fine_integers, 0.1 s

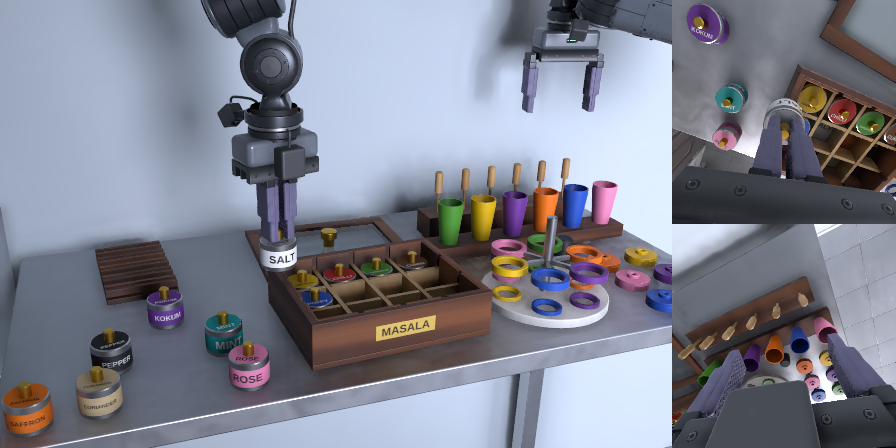R 377 -5 217, 0 0 -100, 0 -100 0, 94. L 54 472 136, 0 0 -100, 48 -88 0, 12. Base. Camera -786 469 479, 92 -8 -37, -8 -100 0
37710,-491,21701,31412,1,0,9400,5376,47179,13619,30443,7723,-55,1153,0,0,0

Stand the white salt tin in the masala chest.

37699,-495,21704,31416,1,0,9400,4983,41949,13613,30394,7932,-52,0,-16,-8,0
